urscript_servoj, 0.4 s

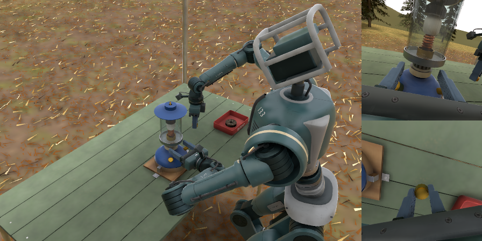R joints 101 51 -121 101 -87 67 -144, 458 -263 88, 0 1 -100, 21 -98 -1, 27. L joints 60 23 -114 112 -45 -78 -71, 448 -31 120, 91 -42 0, -42 -91 0, 70. Torso joints 325. Base. Camera 16 1013 1015, 31 -77 -56, -93 -37 0
servoj([1.7680, 0.8872, -2.1037, 1.7710, -1.5140, 1.1653, -2.5184]) # right
rq_move(193) # right
servoj([1.0527, 0.4004, -1.9841, 1.9472, -0.7872, -1.3586, -1.2383]) # left
rq_move(92) # left
set_torso([0.325])
set_base([0.000, 0.000, 0.0000])

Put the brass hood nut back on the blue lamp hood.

servoj([1.9691, 0.9224, -2.0283, 1.8046, -1.3605, 1.3858, -2.5717]) # right
rq_move(255) # right
servoj([1.0155, 0.5388, -2.0613, 2.1535, -0.9038, -1.4548, -1.2830]) # left
set_base([0.000, 0.000, 0.0001])
